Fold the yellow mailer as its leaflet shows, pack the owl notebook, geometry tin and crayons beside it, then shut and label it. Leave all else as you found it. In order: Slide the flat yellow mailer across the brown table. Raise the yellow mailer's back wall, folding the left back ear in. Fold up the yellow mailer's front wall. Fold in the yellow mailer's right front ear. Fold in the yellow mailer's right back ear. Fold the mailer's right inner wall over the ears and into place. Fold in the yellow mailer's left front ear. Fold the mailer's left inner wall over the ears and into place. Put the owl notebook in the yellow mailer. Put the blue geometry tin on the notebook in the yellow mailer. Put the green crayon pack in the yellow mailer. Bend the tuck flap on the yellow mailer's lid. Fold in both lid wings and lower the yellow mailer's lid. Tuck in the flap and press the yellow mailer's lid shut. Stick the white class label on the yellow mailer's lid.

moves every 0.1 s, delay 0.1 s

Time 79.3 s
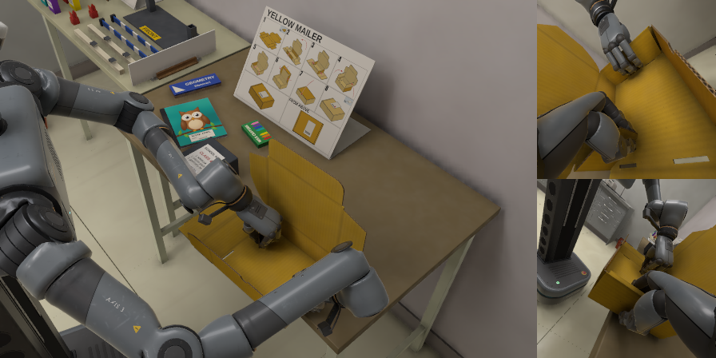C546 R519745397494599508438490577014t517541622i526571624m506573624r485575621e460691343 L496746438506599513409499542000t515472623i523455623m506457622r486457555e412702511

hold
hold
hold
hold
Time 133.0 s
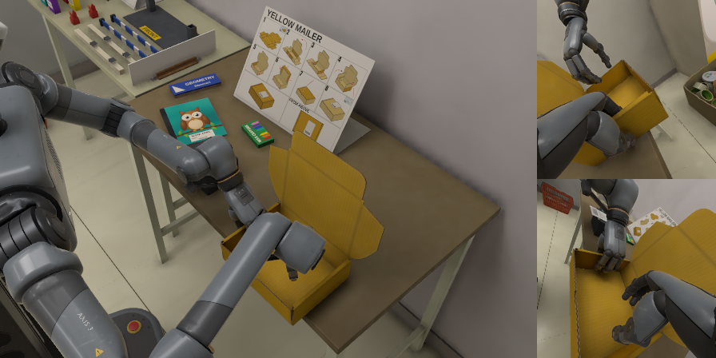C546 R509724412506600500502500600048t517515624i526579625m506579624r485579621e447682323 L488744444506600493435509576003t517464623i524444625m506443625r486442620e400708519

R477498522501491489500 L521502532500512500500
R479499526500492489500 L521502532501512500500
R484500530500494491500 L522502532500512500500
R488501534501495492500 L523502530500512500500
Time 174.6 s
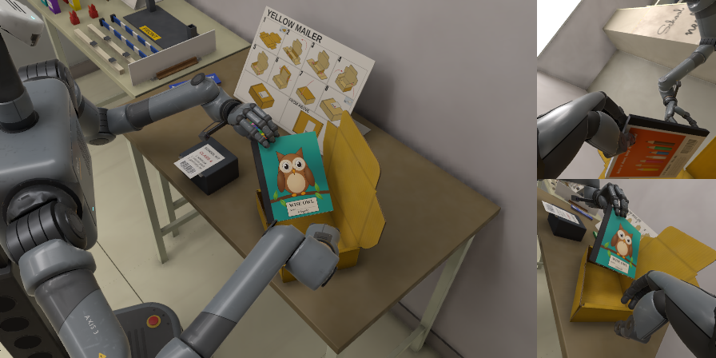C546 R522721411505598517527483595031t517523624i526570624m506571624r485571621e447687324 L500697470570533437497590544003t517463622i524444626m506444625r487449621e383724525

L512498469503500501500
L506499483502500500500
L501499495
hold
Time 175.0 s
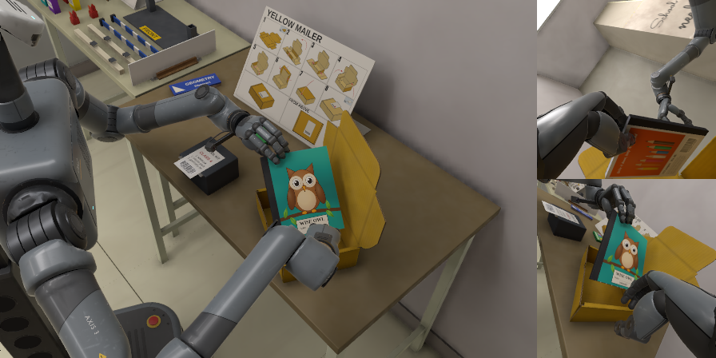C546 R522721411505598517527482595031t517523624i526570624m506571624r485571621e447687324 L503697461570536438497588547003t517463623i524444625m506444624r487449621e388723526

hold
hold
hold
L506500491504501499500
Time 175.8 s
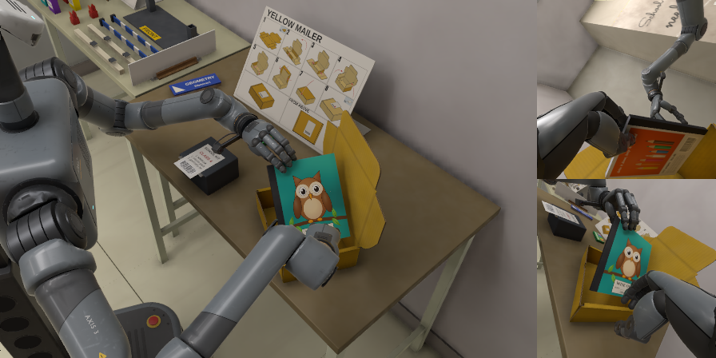C546 R523721411505598517527482595031t517523624i526570624m506571624r485571621e447687324 L507699456568542441498582557003t517463623i524444625m506444624r487449621e395720528

L503525494503500500500e500504494
L502527495
L502526495501500500500
L501520497499500500500
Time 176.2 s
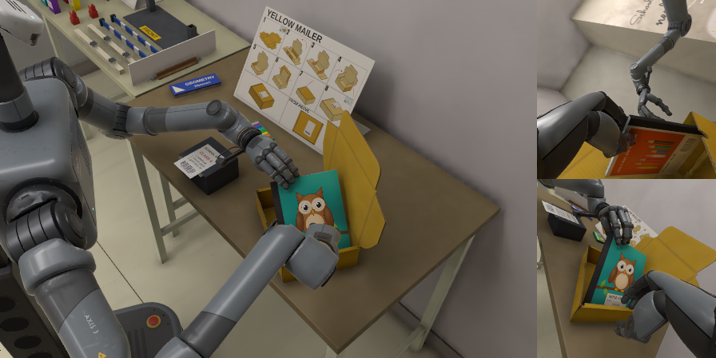C546 R522721411505598517527482595031t517523624i526570624m506571624r485571621e447687324 L509712453568545442498580560003t517464623i524445625m506444624r487449621e395722525

L500514499498500499500
L499507500498500499500
hold
hold
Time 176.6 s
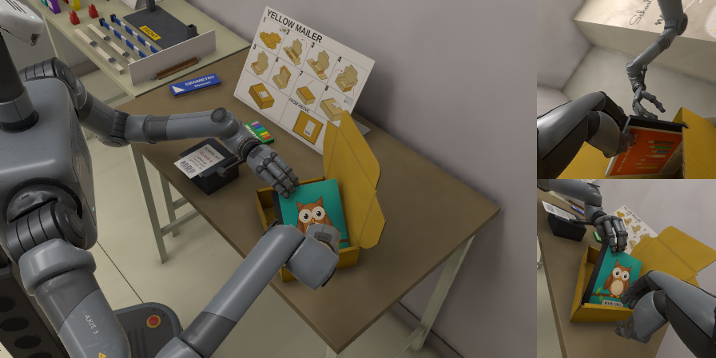C546 R522721411505598517527482595031t517523624i526570624m506571624r485571621e447687324 L509716452569543441499581558003t517464623i524445625m506444624r487449621e394724521

hold
hold
L500499500500500500500
L500499501
hold
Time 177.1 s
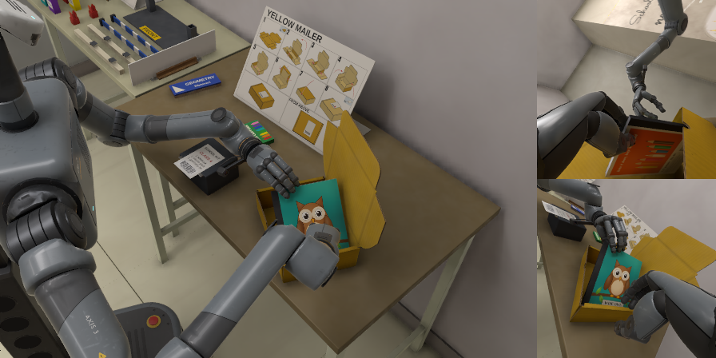C546 R522721411505598517527482595031t517523624i526570624m506571624r485571621e447687324 L509716453568544442499581559003t517464623i524445625m506444624r487449621e394724522

hold
hold
L500499499500500500500t502485495i499513495m500506497r500501500
L500498498t500499500i500501500m500501500r500501500
L500497498t500501500i500499500m500499500r500499500
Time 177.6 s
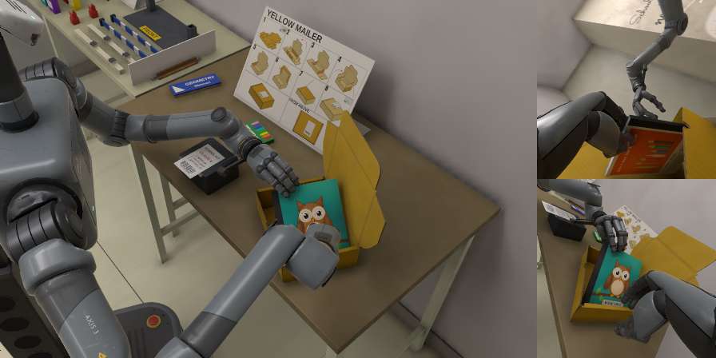C546 R522721411505598517527482595031t517523624i526570624m506571624r485571621e447687324 L509715452568544442498581559004t517464623i524444625m506444624r487449621e394724522

L499497498t500501500i500499500m500499500r500498500
L499497498t500501499i500498499m500498499r500497500
L500497499t500502499i500497499m500497499r500496500
Lt500508500i501489499m500491500r499489500
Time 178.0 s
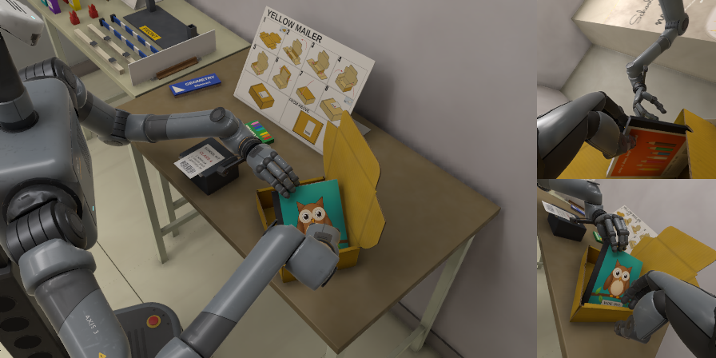C546 R522721411505598517527482595031t517523624i526570624m506571624r485571621e447687324 L509714451568544442498581559009t516467623i524442625m506442624r487447621e395724522

Lt500515500i501485500m500487501r499485500
Lt501521500i502483500m500485501r498483500
Lt501525499i502483500m500484500r498482500
Lt501527498i502484500m500483500r498480500
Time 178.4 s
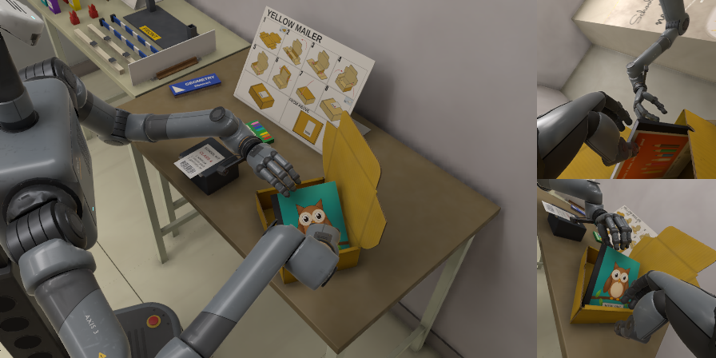C546 R522721411505598517527482595031t517523624i526570624m506571624r485571621e447687324 L509714452568544442499581559036t517481623i526428625m506429625r486432621e395724522

Lt501521497r499486500
Lt500512498m500493500r499491500
Lt500503499
Lt499498500
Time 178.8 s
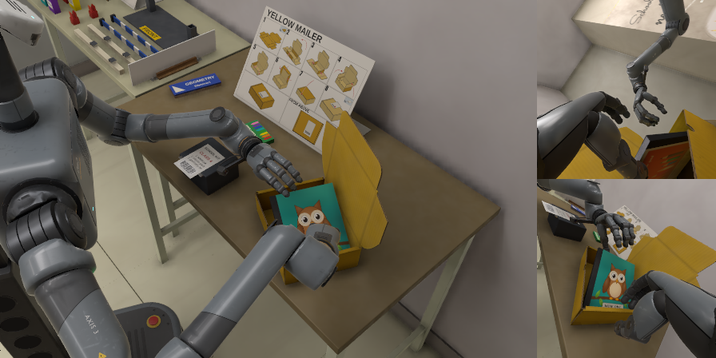C546 R522721411505598517527482595031t517523624i526570624m506571624r485571621e447687324 L509714452568544442498581559081t518510621i527412625m506412625r484413621e395724522

Lt499496501
Lt499493501
L500501499501501502500t499498502i501493500m500492500r499493500
L501504499505502508500t499506501i501487500m500487500r499487500
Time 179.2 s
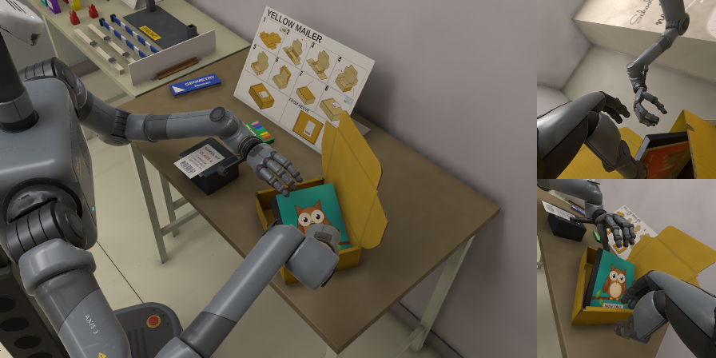C546 R522721411505598517527482595031t517523624i526570624m506571624r485571621e447687324 L509714451568544441498581559077t517505621i527412625m506412625r484411621e395723523

L503508500508504513500t500506501i501491501m500488500r499488500
L504509500509505516500i501494500
L504509499509505516500t501498501
L504509499509504516500
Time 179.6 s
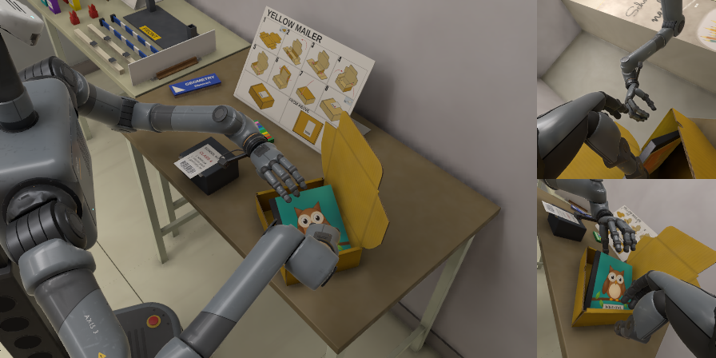C546 R522721411505598517527482595031t517523624i526570624m506571624r485571621e447687324 L510718451554563444487572568096t517512622i528400625m506399625r483399621e404714531

L503510499510504516500t500497501
L503511499511505515500t500497501i500498499
L503512499511505514500t500497501e524479504
L502514500513504513500
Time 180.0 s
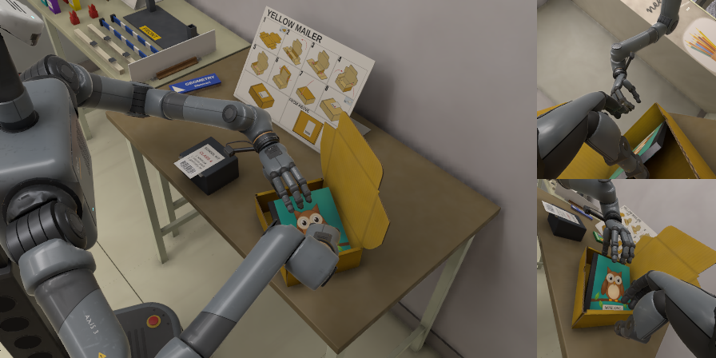C546 R522721411505598517527483595031t517523624i526570624m506571624r485571621e447688324 L510724451533582452477556580094t517510623i528401626m506399625r483398621e414705534

L501515500514504511500
L501514499513504509500
L500515500513503508500
L500514501512502508500
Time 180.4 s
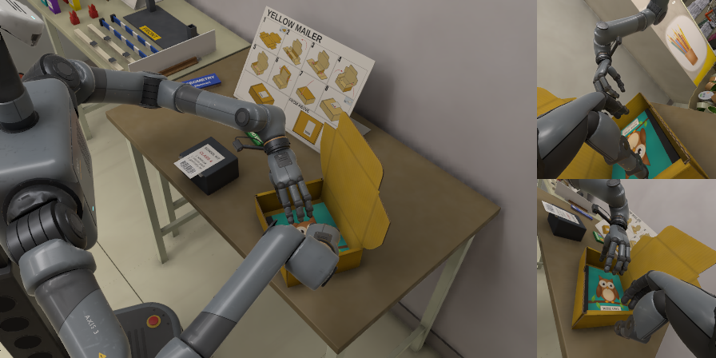C546 R522721411505598517527482595031t517523624i526570624m506571624r485571621e447688324 L510730451517593467475537590091t517508623i528403626m506399625r483398621e421700533

L500513502511501507500
L500513501510501506500
L500512502508501505500
L500511503506500503500
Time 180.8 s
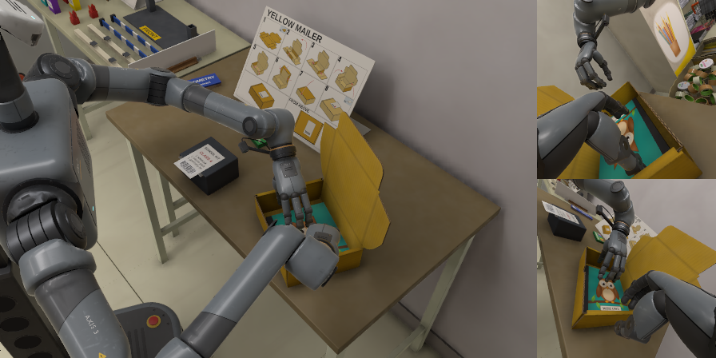C546 R522721411505598517527483595031t517523624i526570624m506571624r485571621e447688324 L510738453505599485474516595091t517508623i528403626m506399625r483398621e428695529

L499511503505500502500
L498510504504500501500
L498507505503500501500t499501500
L499501505
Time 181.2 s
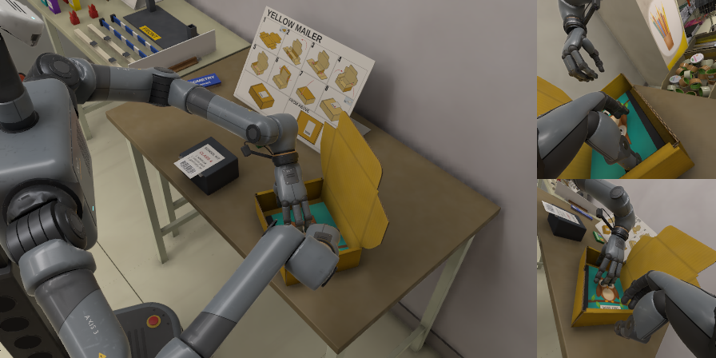C546 R522721411505598517527482595031t517523624i526570624m506571624r485571621e447688324 L509742454502600492474509596090t517507624i528403626m506399625r483398621e429695529

L500489504501498500500
L501469502501496500500t500502500
L502456501500495500500
L501458501500495500500t500502500
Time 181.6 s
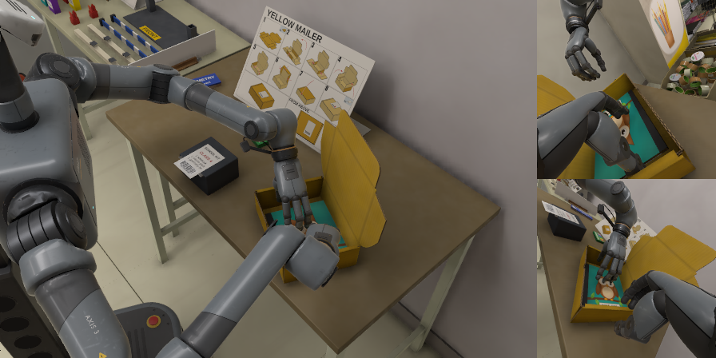C546 R523721411505598517527482595031t517523624i526570624m506571624r485571621e447688324 L510736456502600493471507595090t517507624i528403626m506399625r483398621e429692530

L501469501500496500500
L501485501
L500496500t500499500
Lt500499500
